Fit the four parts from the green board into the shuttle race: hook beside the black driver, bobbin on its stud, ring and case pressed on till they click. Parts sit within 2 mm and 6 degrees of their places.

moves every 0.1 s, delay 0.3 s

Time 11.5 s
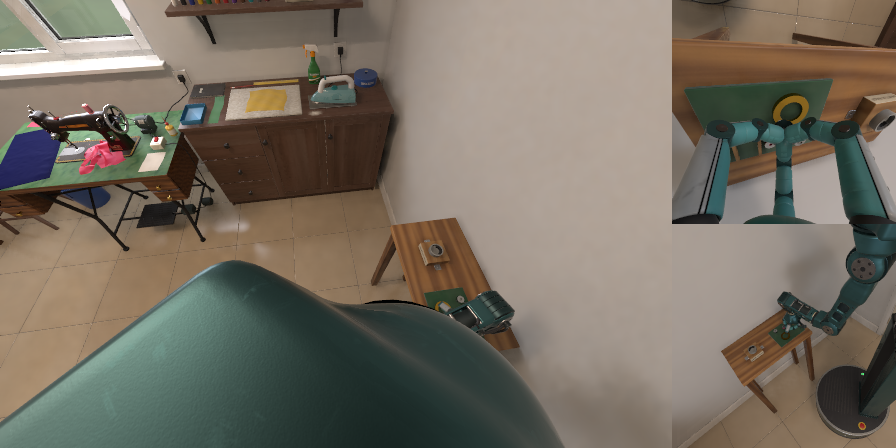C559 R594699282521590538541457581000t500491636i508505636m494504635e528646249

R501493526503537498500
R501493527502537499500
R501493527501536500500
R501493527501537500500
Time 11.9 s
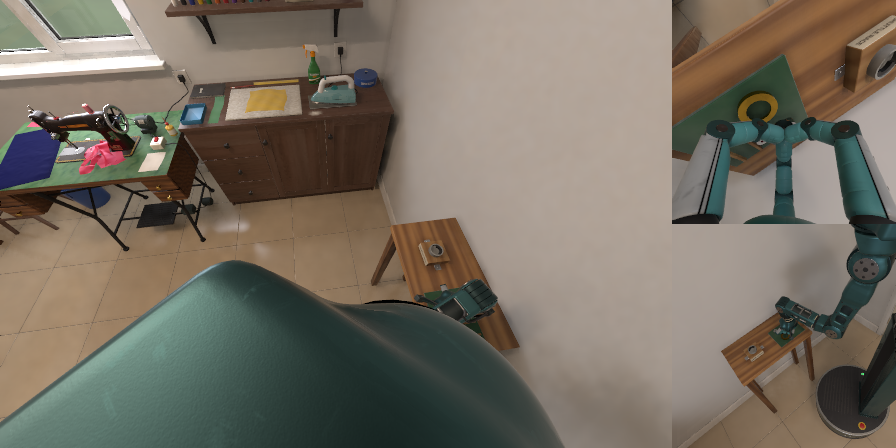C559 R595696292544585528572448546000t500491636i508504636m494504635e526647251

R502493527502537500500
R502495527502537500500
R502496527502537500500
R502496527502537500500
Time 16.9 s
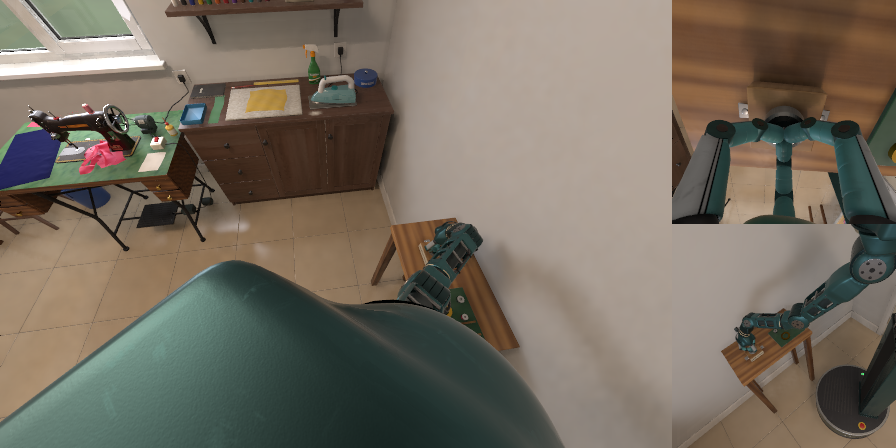C559 R598703340498600500470499405000t500491636i508504636m494504635e548629279

Rt500502498i497497497m503498498
R500500500t500499500i501500500m499500500
Rt500498500m499501500
Rt500498500i502501500m498501500
Rt500498500i502501500m498501500
R500499499t500495500i505503500m495503500
R501491496i504502500
R503483490500501500500t500498500i502501500m497502501
R506484475500502500500t500495500i505503500m493504501
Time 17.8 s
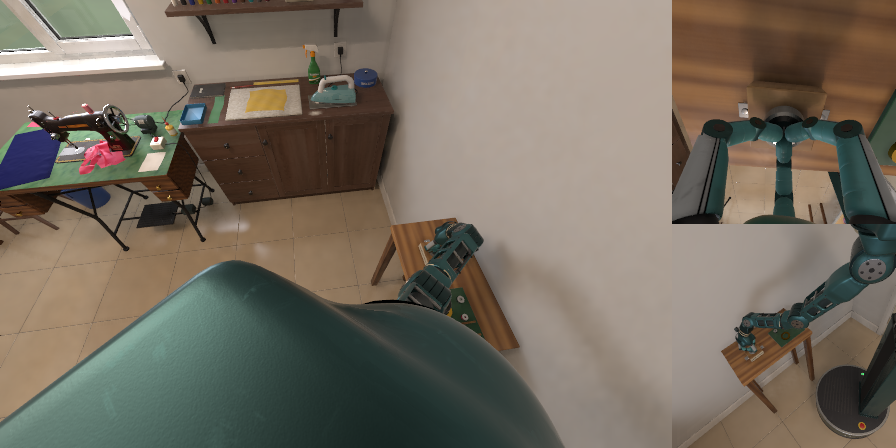C559 R598703340497600500470499405005t500488636i510506636m492505635e548629279

R509490461500503499500t500493501i506504501m492504501
R510497452500503500500t500494500
R511501451500504500500i503502500
R511503451499504500500t500499500
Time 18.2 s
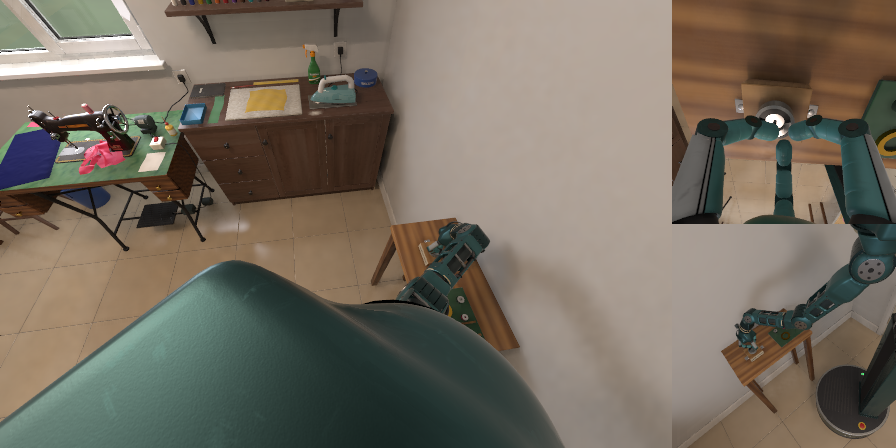C559 R600697332498600500468500405017t500483636i515509636m486508636e545634271

R511504451499504500500
R511504451500503499500
R511504451500503499500
R510504452499504500500
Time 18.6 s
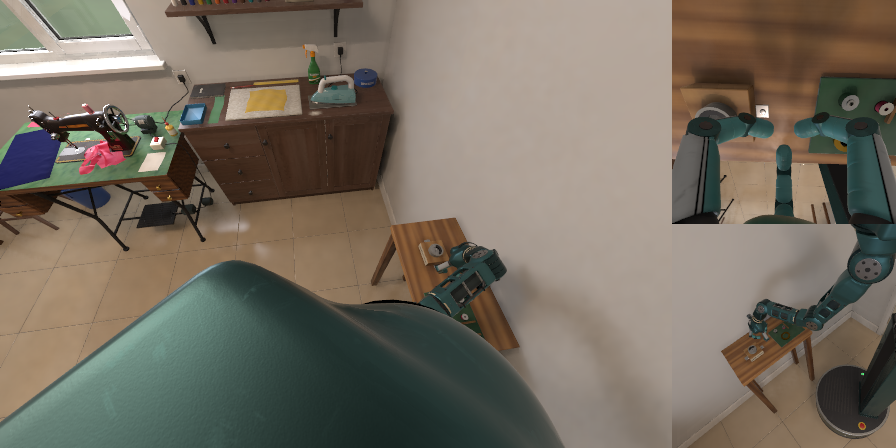C559 R604698312499600501463500407027t500478636i519511636m481511637e541640260

R510505454499504500500
R509508461499503500500
R508510469
R504512481500502500500
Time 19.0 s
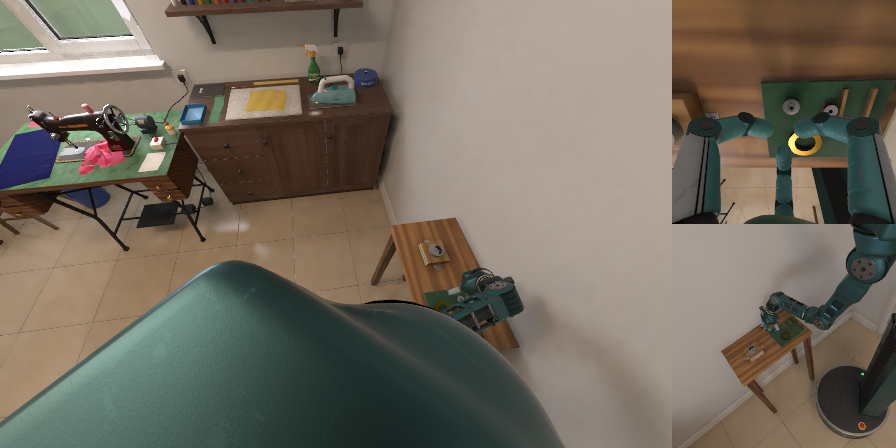C559 R608699291499600501458500409028t500478637i519511636m481511637e539643251

R501512491
R500507497
hold
hold
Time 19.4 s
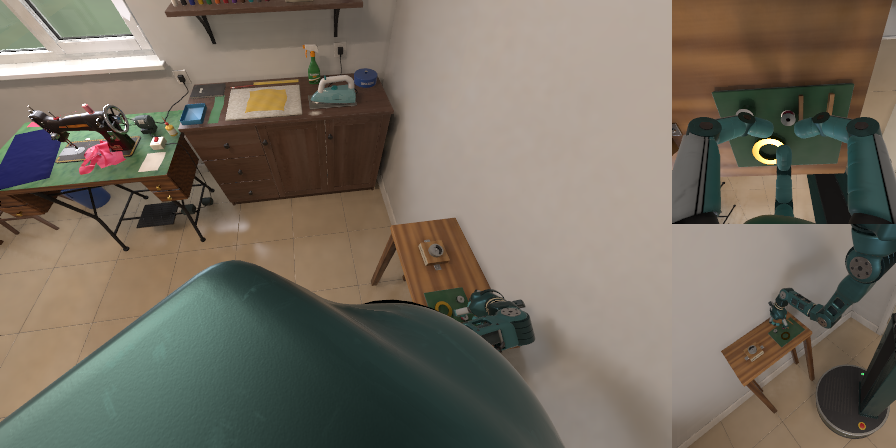C559 R610704280499600501455501411028t500478637i519511636m481511637e539643248

hold
hold
R501507500
R501513499
R500514499
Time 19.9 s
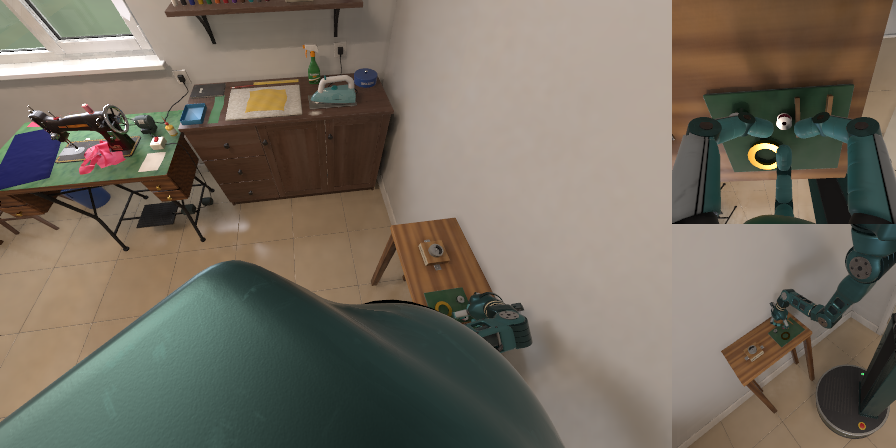C559 R610705280500600501455500411028t500478637i519511636m481511637e539643248

R500510500
R500506500
R500502500
hold
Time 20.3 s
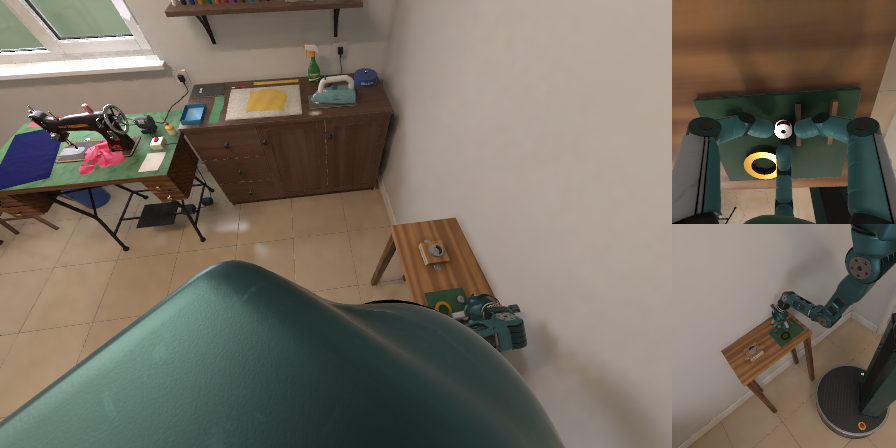C559 R611710279499600501455500411028t500478637i519511636m481511637e539643248

Rt500503500i498499500m503498500
Rt500506500i496498500m505497500
hold
Rt500504500i496498500m505497500
Rt500504500i496498500m505497500
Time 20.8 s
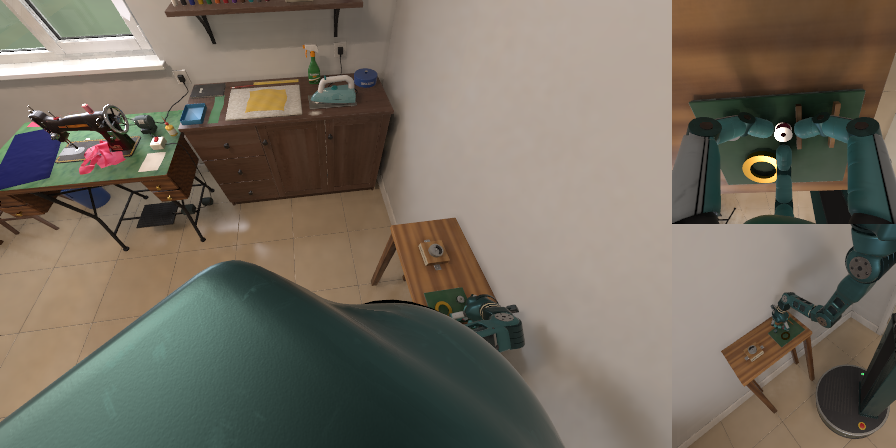C559 R611710279500600501455500411025t500479637i518511636m482510637e539643248

Rt500504500i496498500m505497500
Rt500500499i499499499m502499498
Rt500501498i496498497m504498496
R500501500t500502497i495497496m505497495
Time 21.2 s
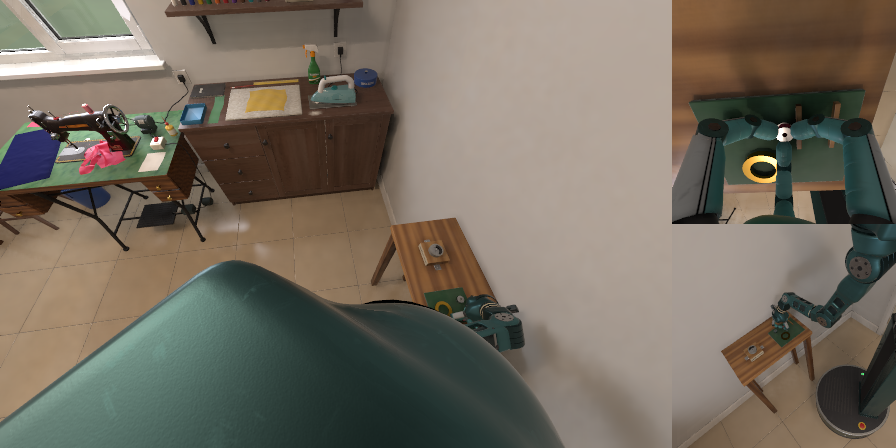C559 R611710279500600501455501411015t500485637i515509637m487508638e540643248

R500499500
R500496500
R500493500
R500490500
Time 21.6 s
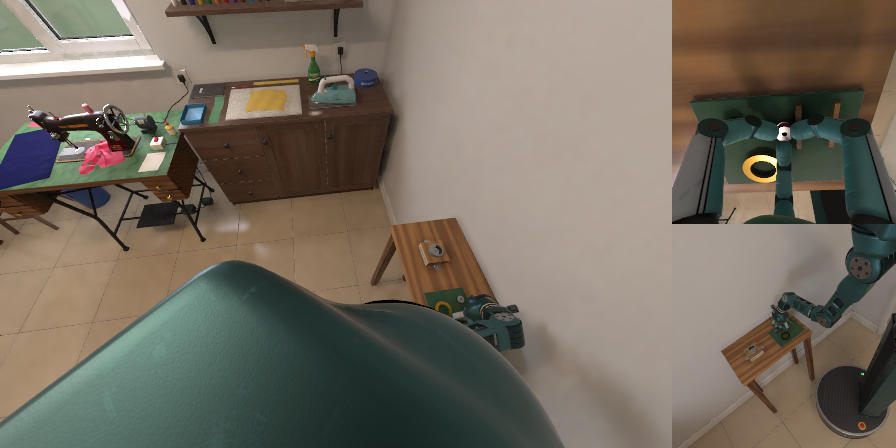C559 R611710279500600501455500411015t500484636i514508636m487507636e539643248

R500489500
R500490500
hold
R500498500
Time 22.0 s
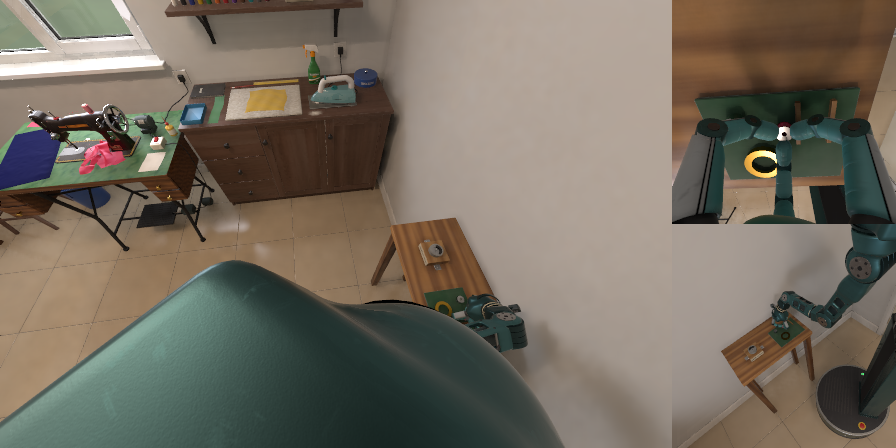C559 R611707279500600501455501411014t500485636i514508636m488507636e539643248

hold
hold
R497495512
R495490525
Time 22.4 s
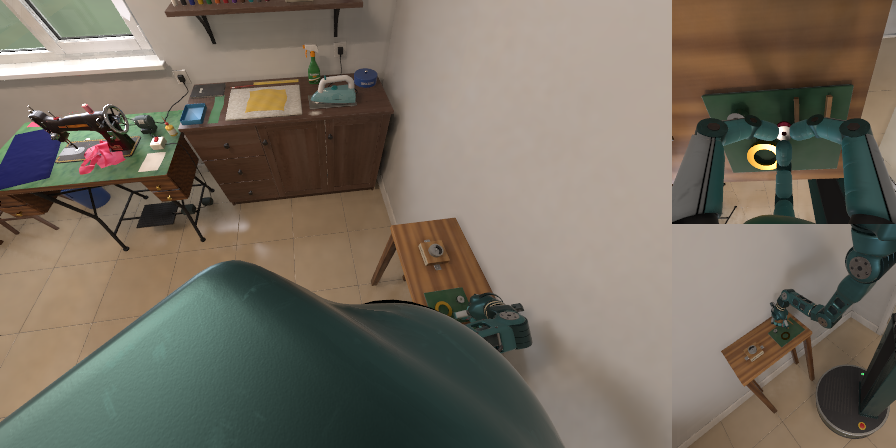C559 R611705279500600501455500411014t500484636i514508636m488507636e539643248

R492485538
R490482547
R489481551
R489483552
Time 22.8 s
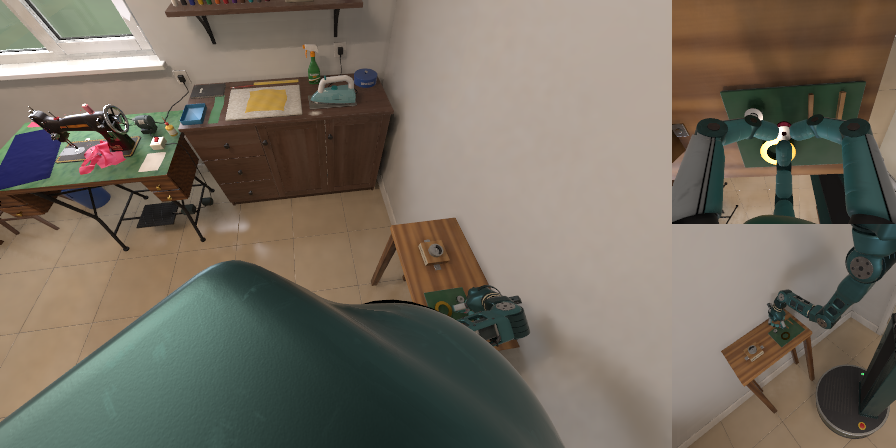C559 R609701289499600501455500411014t500484636i514508636m488507636e539643251

R489487553
R489491554t500503498i495496496m504497498
R488496554
R488499553
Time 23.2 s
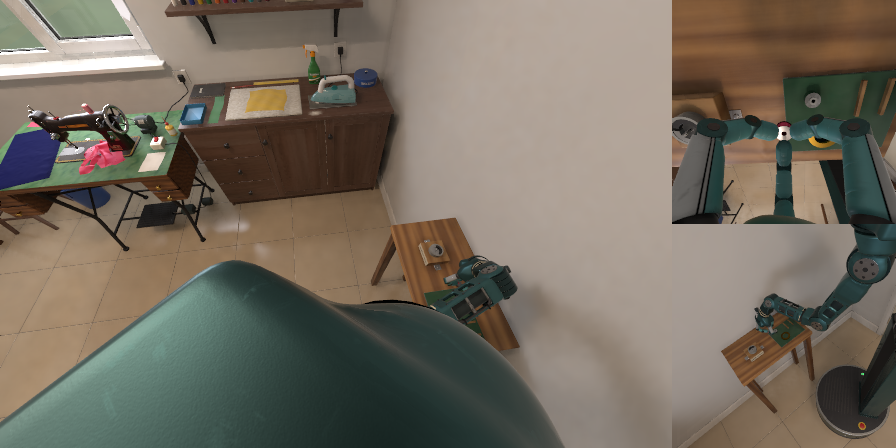C559 R604694311500600500455500411014t500484636i514508636m488507636e540640260

R489502548
R491504540t500504498i494495496m505496497
R494508526t500505497i494495495m506496496
R498509514i493495495m506496496
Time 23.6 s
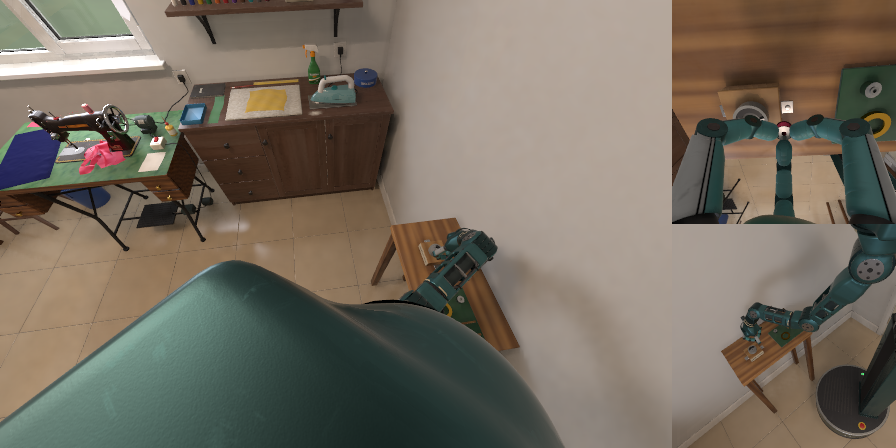C559 R600694332499600500455500411014t500484636i514508636m488507637e543634272

R499507505i493495495m506496495
Rt500503498i495496496m504497497
Ri495496496m504497497
Ri495496496m504497497
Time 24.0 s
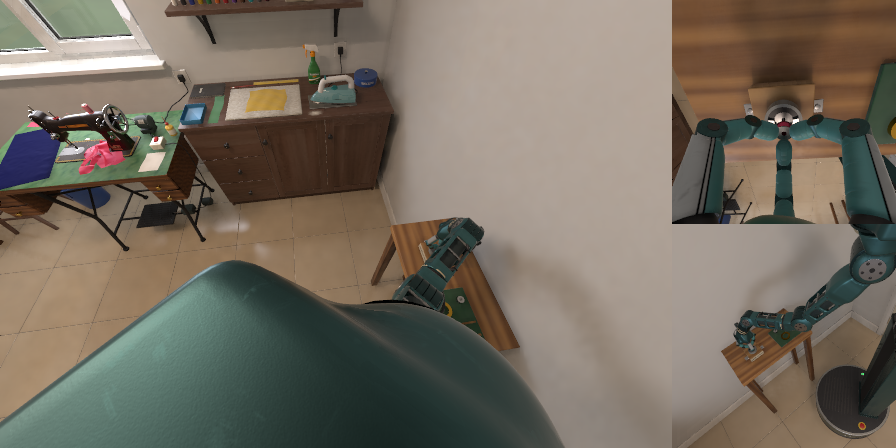C559 R598697340499600500455500411014t500484636i514508636m488507637e545631278

Ri495496496m504497497
Ri496496496m504497497
Ri496496496m504497497
Ri496496496m504497497
Ri496496497m504497497
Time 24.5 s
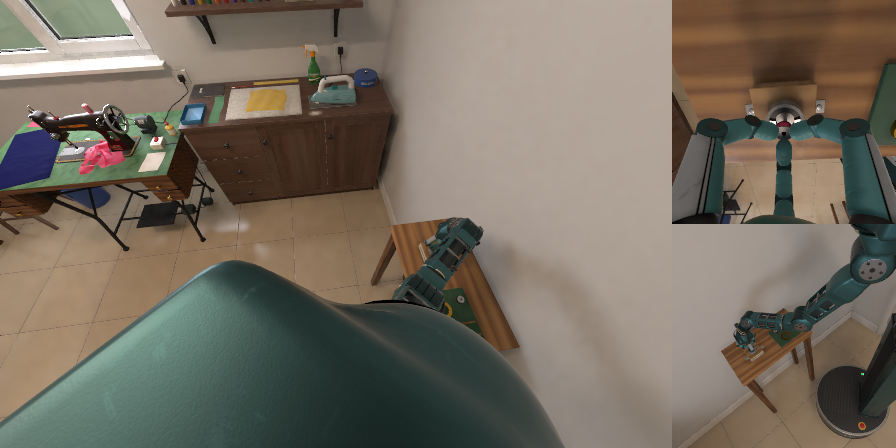C559 R598697340499600501455500411014t500484636i514508636m488507637e544631277

Ri496496497m504497497
Ri496496497m504497497
R499502499i496495497m504497497
R499504499i496495497m504497497
R499505499i496495497m504497497
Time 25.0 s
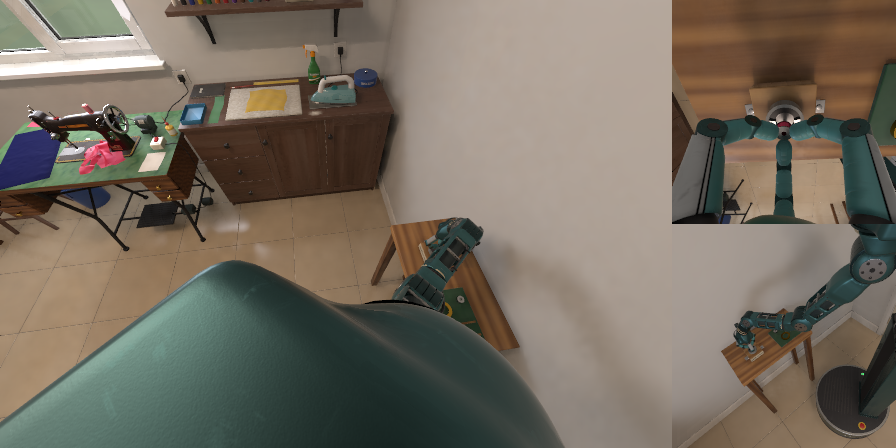C559 R598697340499600501455500411014t500484636i514508636m488507637e544631277

R500504500i496495496m504497497
R500505500i496495496m504497497
R500506500i496495496m504497497
R500507500i496495497m504497497
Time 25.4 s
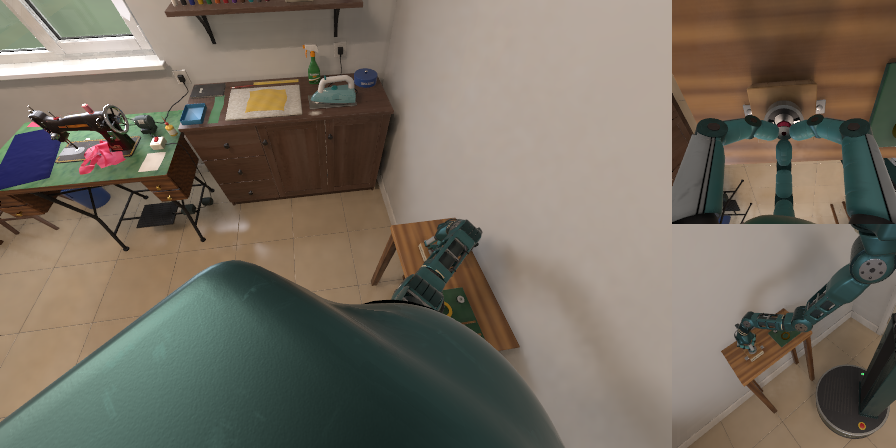C559 R598699340499600501455500411014t500484636i514508636m488507637e544632277

R500507500i496495497m504497497
R500506500i496495497m504497497
R500505500i496495496m504497497
Ri496495496m504497497
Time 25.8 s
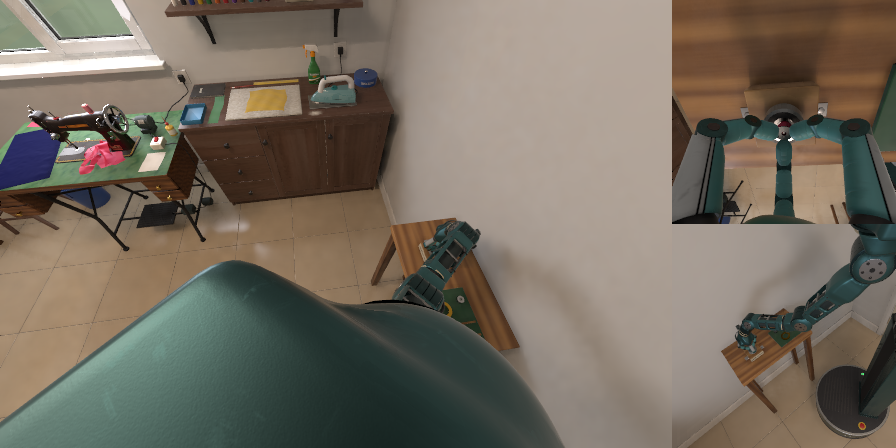C559 R598701340499600501455500411014t500484636i514508636m488507637e545631278

Ri496495496m504497497
Ri496495496m504497497
Ri496495496m503497497
Ri496495496m503497497
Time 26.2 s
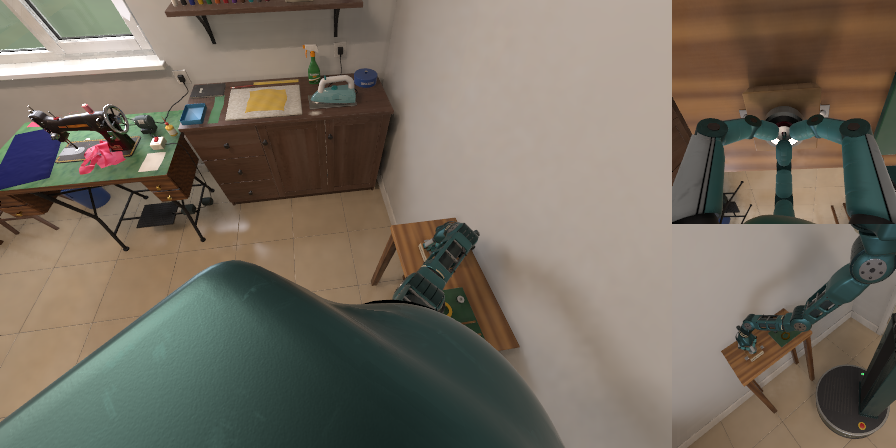C559 R598703340500600501455501411014t500484636i514508636m488507636e545631278

Rt500504498i496495496m503497497
Rt500503499i497496498m503497498
R499500500t500501499i499499499m501499499
R500499500t500499500i501500500m499500500
Rt500498500i501501500m499501500
Rt500497500i502501500m498501500
Rt500495500i505503500m494503500
R500498500i504502500
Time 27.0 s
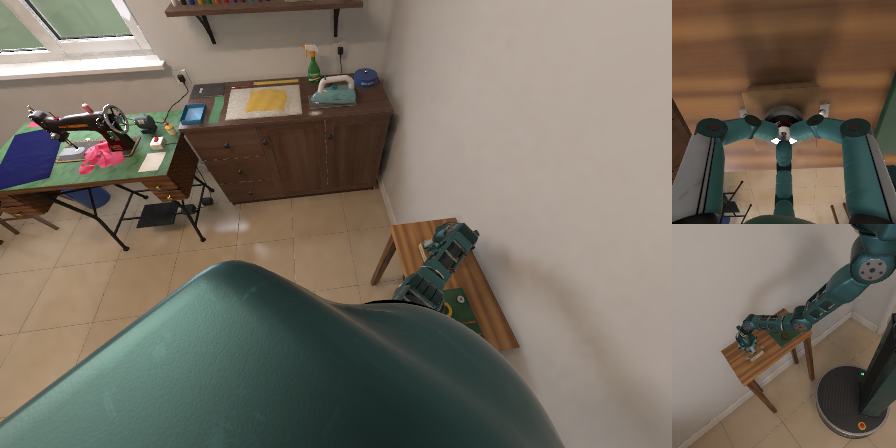C559 R598702340499600501455500411015t500483636i514508636m487507636e545631278

R500490500
R500482500i501501501
R500478500
R500480500
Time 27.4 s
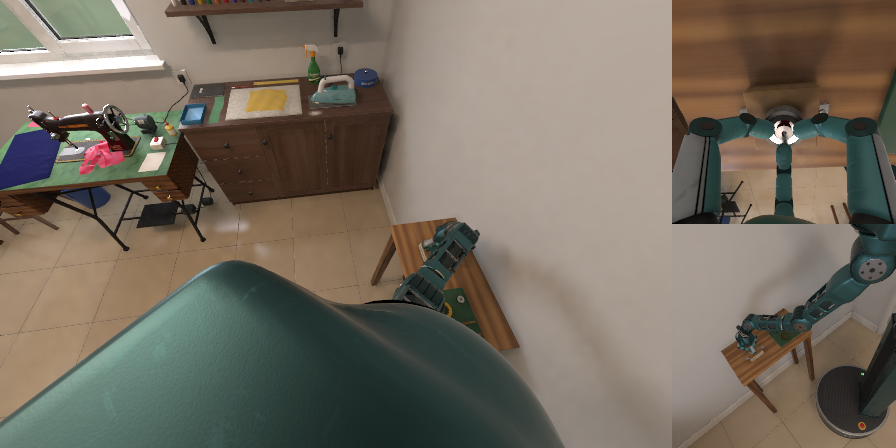C559 R598701340499600501455500411026t500479636i518511636m482510636e544631278

R500488500
hold
R500500500
hold
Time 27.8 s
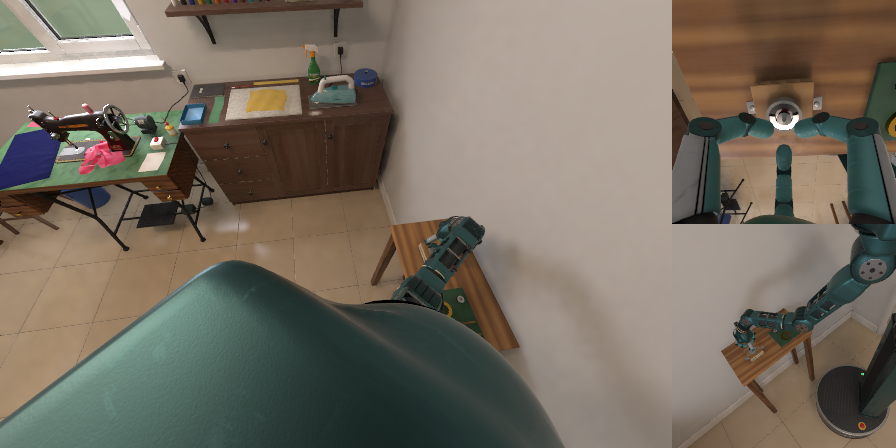C559 R598693340500600501455501411027t500478636i519511637m481511636e544632277

hold
Rt500493506i506504506m493504506
Rt500477515i523513516m477513516
Rt500457517i538522517m461522517
Rt500451510i545526509m455526509
Rt500465502i530517501m470517501
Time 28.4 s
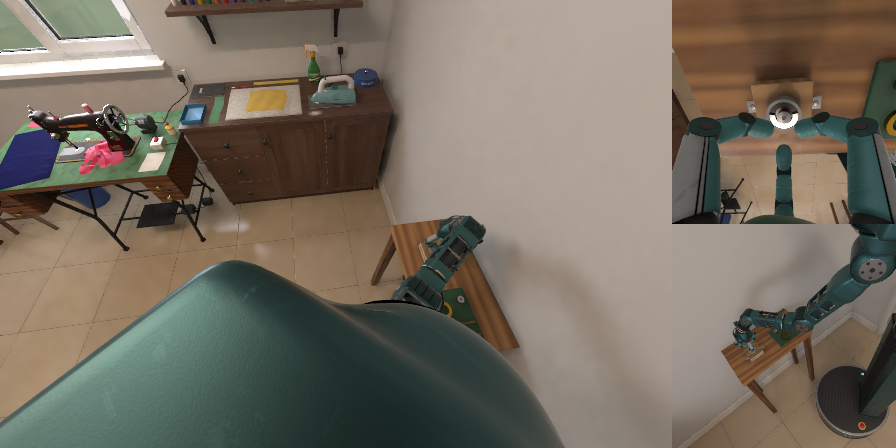C559 R598693340500600501455500411035t500474640i522513640m478513640e544632277

Rt500479497i518510497m482510497
Rt500491498m493504498
hold
hold
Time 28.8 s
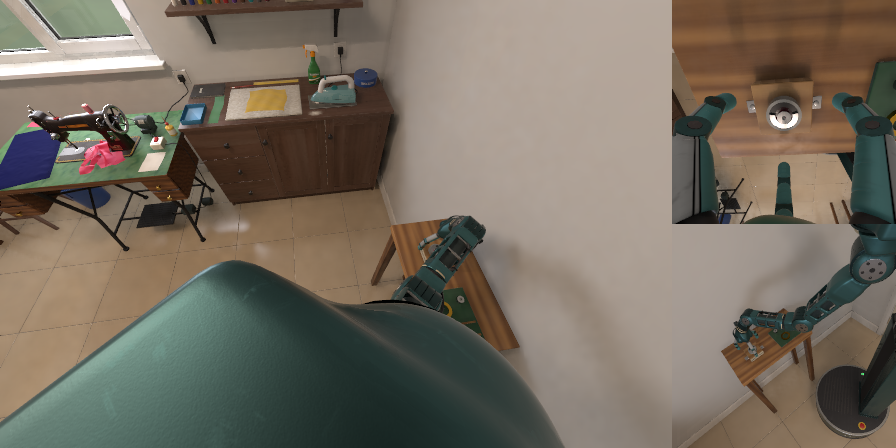C559 R598693340499600501455500411139t500422654i568539654m432539654e544632277

hold
R499499490t500506500i498499500m503498500
R498499478t500513500i493496500m508496500
R498501464t500512500i490494500m511494500
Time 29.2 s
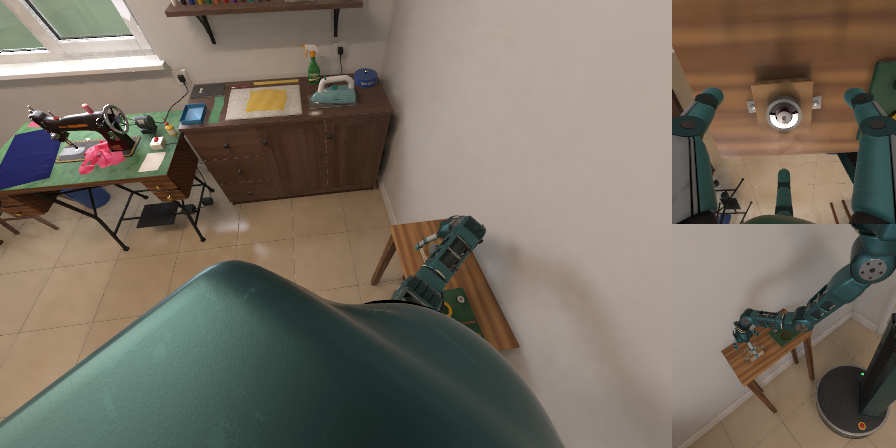C559 R598693340500600501455500411148t500416652i572542652m428542652e544632277

R498503455t500509500i490494500m510494500
R497505450t500505500i490495500m510494500
R497505450t500504500i490494500m510494500
R497505450t500504500i490494500m510494500
